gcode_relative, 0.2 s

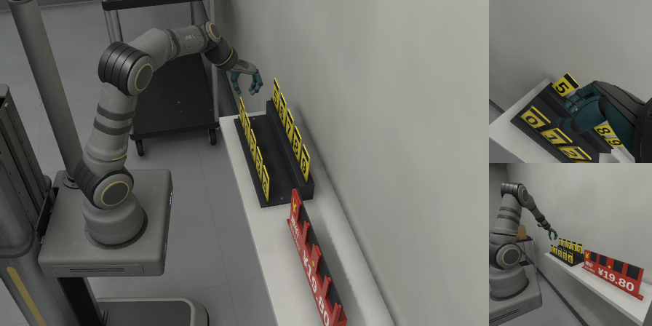R 376 370 154, 0 -1 -100, 98 19 0, 22, tips 13 22 105, 18 56 105, 3 57 105. Base. Camera 356 -789 1057, 1 70 -72, 100 -2 0

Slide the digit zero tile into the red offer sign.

G91 G1 X-2.6 Y6.1 Z-30.6 A0.0 B0.0 C0.0 S22.4
